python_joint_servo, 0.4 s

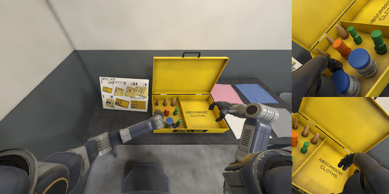R joints 86 31 -51 105 42 -87 -20, 420 -430 251, 0 0 -100, 100 0 0, 66, tips 16 6 124, 24 87 125, 6 88 125, -10 40 66, -22 40 59. L joints -5 31 -67 71 -2 -62 57, 454 -110 77, 0 0 -100, -95 31 0, 47, tips 15 -15 124, 24 -77 125, 6 -78 126, -10 -43 56, -22 -42 51. Torso joints 751. Base. Head 0 50. Camera 110 -2 788, 64 0 -77, 0 -100 0
right.servo_j([1.499, 0.532, -0.887, 1.825, 0.728, -1.520, -0.352])
right.gripper.move(0.066)
right.move_thumb(0.016, 0.006, 0.124)
right.move_index(0.024, 0.087, 0.125)
right.move_middle(0.006, 0.088, 0.125)
right.move_ring(-0.010, 0.040, 0.066)
right.move_little(-0.022, 0.040, 0.059)
left.servo_j([-0.079, 0.549, -1.168, 1.242, -0.033, -1.081, 0.988])
left.gripper.move(0.047)
left.move_thumb(0.015, -0.015, 0.124)
left.move_index(0.024, -0.077, 0.125)
left.move_middle(0.006, -0.078, 0.126)
left.move_ring(-0.010, -0.043, 0.056)
left.move_little(-0.022, -0.042, 0.051)
torso.move(0.751)
base.move(0.000, 0.000, 0.000)
head.move(0.001, 0.872)

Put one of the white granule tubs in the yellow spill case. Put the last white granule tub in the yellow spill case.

right.move_little(-0.021, 0.040, 0.059)
left.servo_j([-0.074, 0.545, -1.170, 1.244, -0.035, -1.079, 0.986])
left.gripper.move(0.055)
left.move_thumb(0.015, -0.011, 0.124)
left.move_index(0.024, -0.081, 0.125)
left.move_middle(0.006, -0.082, 0.126)
left.move_little(-0.021, -0.041, 0.052)
